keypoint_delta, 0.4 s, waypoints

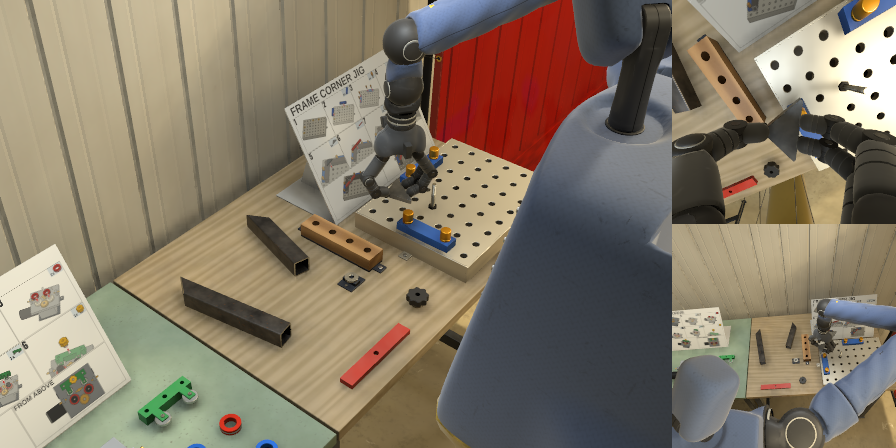R 132 1090 1466, -1 100 -1, 95 1 31, 33, tips 0 -29 158, 15 26 159, -15 26 160. Base. Camera 1238, 0 63 78, 100 0 0

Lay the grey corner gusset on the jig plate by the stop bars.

R561514573515500513490499490t500508497i500494498m500493497 B500500500
